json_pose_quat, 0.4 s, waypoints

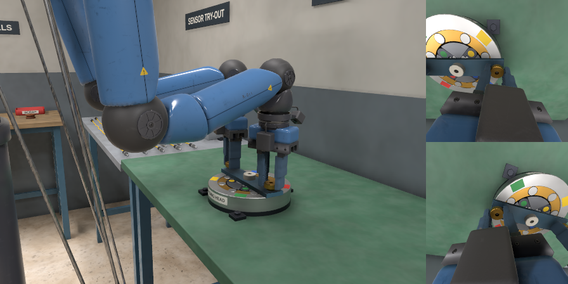R 414 -178 932, 0 0 -100, -36 93 0, 29. L 433 -6 930, 0 0 -100, 28 96 0, 29. Base. Camera -86 -719 1188, 53 82 -23, 84 -54 0
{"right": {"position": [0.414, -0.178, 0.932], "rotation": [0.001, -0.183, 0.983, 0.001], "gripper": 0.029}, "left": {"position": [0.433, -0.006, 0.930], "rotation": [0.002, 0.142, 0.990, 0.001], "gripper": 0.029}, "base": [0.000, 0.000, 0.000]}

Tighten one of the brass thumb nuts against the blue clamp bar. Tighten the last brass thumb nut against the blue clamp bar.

{"right": {"position": [0.413, -0.178, 0.932], "rotation": [0.001, -0.161, 0.987, 0.002], "gripper": 0.041}, "left": {"position": [0.432, -0.006, 0.931], "rotation": [0.000, 0.164, 0.986, 0.001], "gripper": 0.041}}
